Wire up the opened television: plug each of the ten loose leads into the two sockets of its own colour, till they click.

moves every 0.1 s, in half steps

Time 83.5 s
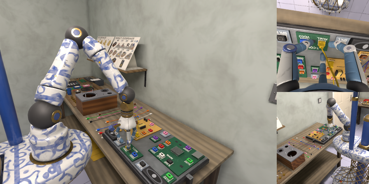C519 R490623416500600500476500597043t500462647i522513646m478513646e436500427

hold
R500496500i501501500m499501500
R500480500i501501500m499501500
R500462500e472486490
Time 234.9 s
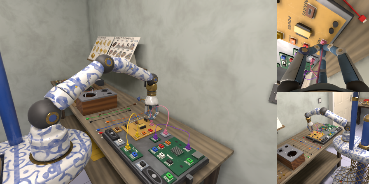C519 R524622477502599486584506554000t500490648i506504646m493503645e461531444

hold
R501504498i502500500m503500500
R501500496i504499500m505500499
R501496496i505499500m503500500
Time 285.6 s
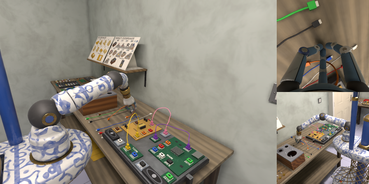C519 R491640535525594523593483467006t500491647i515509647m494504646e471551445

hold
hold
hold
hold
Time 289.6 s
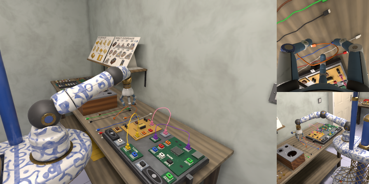C519 R484622526507600507595495469059t500459646i535520647m473516647e472545442

R487472478489500513500
R489474479493502508500
R490478481494502504500
R493488489
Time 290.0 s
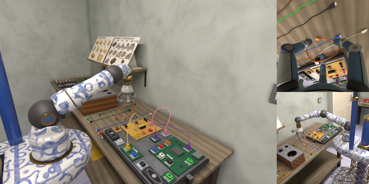C519 R481616521501600500595500468059t500459646i535520647m473516647e472543440

hold
hold
hold
hold
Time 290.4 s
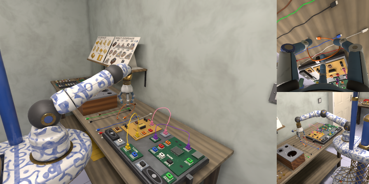C519 R481616521500600500595500468059t500459646i535520647m473516647e472543440

hold
hold
hold
R491498512
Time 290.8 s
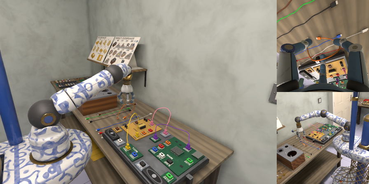C519 R481616521500600500595500468059t500459646i535520647m473516647e472543440

R480498525
R476500532
R476500532
R474498531
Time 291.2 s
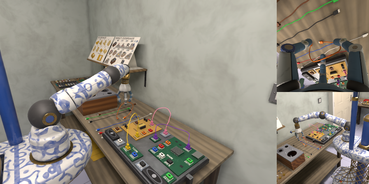C519 R476616527500600499595500468059t500459646i535520647m473516647e467546446

R473498533
R473498533
R474500531
R480500527
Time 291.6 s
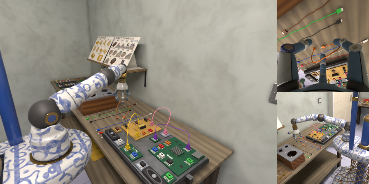C519 R470616534500600499595500468059t500459646i535520647m473516647e459550453

R484500522
R489498513
hold
hold
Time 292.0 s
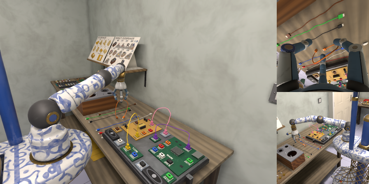C519 R468616537500600500595500468059t500459646i535520647m473516647e455552457

hold
Rm490506500
Rm485508502
Rm485508501
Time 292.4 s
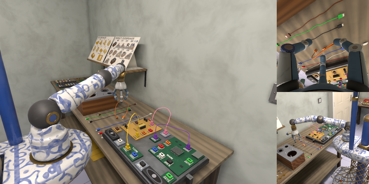C519 R468616537500600500595499468065t500459646i535520647m466520647e455552456

Rm486508500
Rm488507498
hold
hold
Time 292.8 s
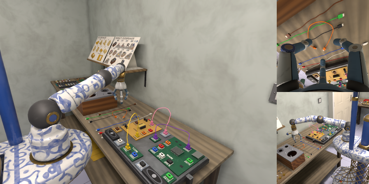C519 R468616537500600500595499468076t500459646i535520647m451528647e455552456

hold
hold
hold
hold
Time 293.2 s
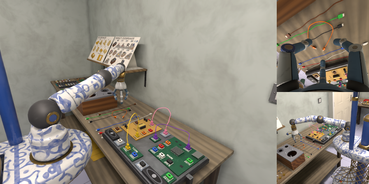C519 R468616537500600500595499468078t500459646i535520647m449530646e455552456

hold
hold
hold
hold
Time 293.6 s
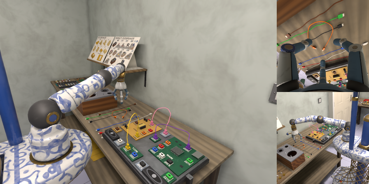C519 R468616537500600500595499468078t500459646i535520647m449530646e455552456

hold
Rt500502500i492496500m511494500
Rm515492500
Rm514492500
Rm512493500
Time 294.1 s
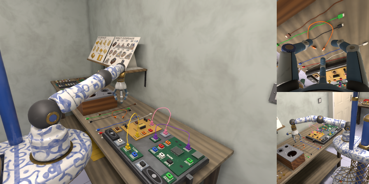C519 R468616537500600500595499468062t500461646i529517647m461523646e455552456

Ri499499500m511494500
Rm509495500
hold
hold
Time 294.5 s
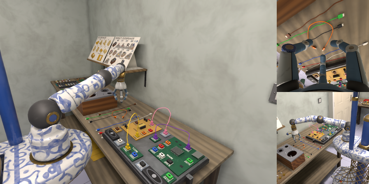C519 R468616537500600500595499468054t500461646i528516647m471517646e455552456

hold
R501482498500494500500
R504466495500486500500
R508472484500470500500
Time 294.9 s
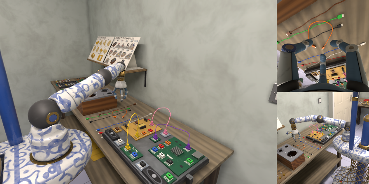C519 R468612536500600500596500473052t500461646i528516647m472516646e455551456

R512488472500452500500
R513504469500440500500
R515512471500434500500
R512518472500432500500
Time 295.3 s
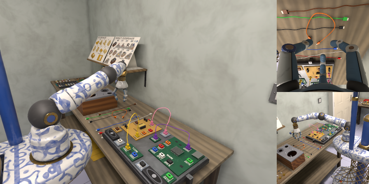C519 R471612530501600500599499516052t500461646i528516647m472516646e464546449

R512520472500432500500
R514520473500432500500
R511522474498432499500
R510526478498434499500
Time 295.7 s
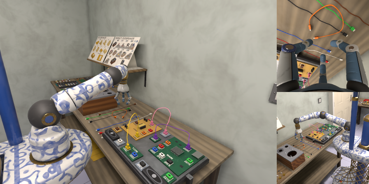C519 R474617525501600500577499563052t500461646i528516647m472516646e471546443

R509530482500434500500
R507532486500436500500
R506534489500442500500
R502544494500460500500
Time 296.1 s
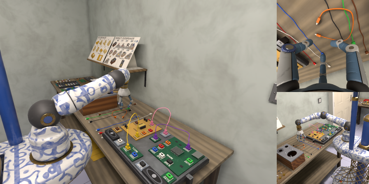C519 R476624521500600500539500592052t500461646i528516647m472516646e475550440

R501550496500478500500
R501546498500490500500
R501536498
R500520500
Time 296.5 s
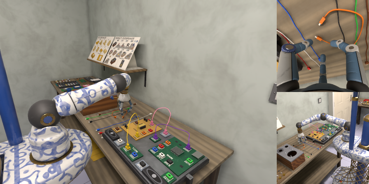C519 R476634521500600500529500596052t500461646i528516647m472516646e476555440

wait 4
Ri499500500m501499500
hold
hold
Ri499499500
hold
hold
Rm501500500
hold
hold
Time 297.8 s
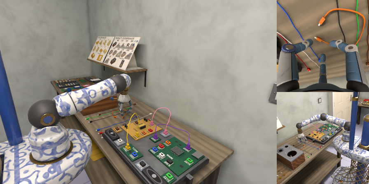C519 R476635521500600500529500596050t500461646i526515646m474515646e476555440

R499510504493500502500i495497501m505497501
R495520507488500504500
R495526507486500503500i495497501m505497501
R497524503489500502500i495497501m505497501
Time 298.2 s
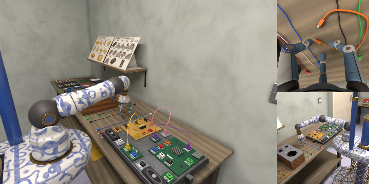C519 R475638522498600493529507595044t500461646i522513648m478513647e472560446

R497524501i495497501m505497501
R497520501497500501500i495497501m505497501
R500514500i494496500m506496500
R500508500i493496499m507496499
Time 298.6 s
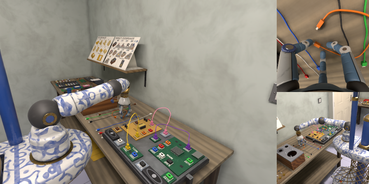C519 R475642522496599490529511595036t500461646i517510649m483510649e469564449

Ri492496498m507495498
R500504500t500500501i492496498m507495498
Ri492496497m507495498
Rt500501501i491496497m507496498
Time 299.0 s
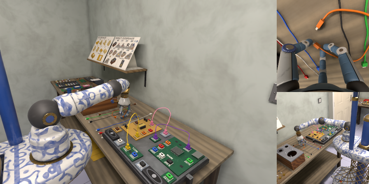C519 R475643522497599490529511595022t500460647i508504646m492504646e469564449

Ri493496497m506497498
R498498499498500499500t500502499i498499499m503499499
R494496494486500503500t500502498i500500499m501500499
R485492484471500509500t500500499i500501500m502501499
